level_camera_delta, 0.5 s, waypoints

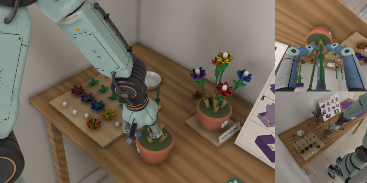R 36 730 708, 19 94 28, -71 -6 70, 27, tips 0 -22 146, 19 11 146, -18 10 146. Base. Camera 1658, 1 64 77, 100 -2 0

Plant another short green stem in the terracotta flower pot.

R494473492500500500502t500500500i501501500m499500500 B500500500
